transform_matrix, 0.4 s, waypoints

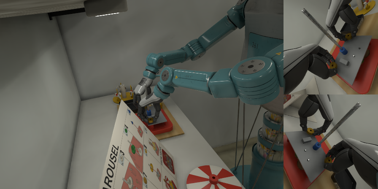R 596 -134 881, 0 -1 -100, 88 48 -1, 17, tips 14 30 124, 24 61 126, 7 64 125. L 581 -11 882, 0 0 -100, -94 34 0, 19, tips 14 -30 124, 24 -64 125, 6 -64 124. Base. Camera 624 678 1338, -3 -90 -44, -99 9 -13
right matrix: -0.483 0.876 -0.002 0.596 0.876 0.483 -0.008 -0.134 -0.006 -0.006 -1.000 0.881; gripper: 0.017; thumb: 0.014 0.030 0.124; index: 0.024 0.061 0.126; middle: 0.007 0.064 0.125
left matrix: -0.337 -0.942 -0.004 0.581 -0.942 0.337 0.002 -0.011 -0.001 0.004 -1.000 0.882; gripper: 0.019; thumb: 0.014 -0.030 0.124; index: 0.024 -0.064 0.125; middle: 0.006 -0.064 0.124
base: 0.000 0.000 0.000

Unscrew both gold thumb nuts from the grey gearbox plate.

right matrix: -0.945 0.327 -0.001 0.596 0.327 0.945 -0.009 -0.134 -0.002 -0.009 -1.000 0.881; gripper: 0.004; thumb: 0.016 0.043 0.121; index: 0.023 0.054 0.123; middle: 0.006 0.059 0.123
left matrix: 0.387 -0.922 -0.001 0.582 -0.922 -0.387 -0.006 -0.011 0.005 0.004 -1.000 0.883; gripper: 0.004; thumb: 0.017 -0.041 0.121; index: 0.023 -0.060 0.124; middle: 0.006 -0.060 0.123
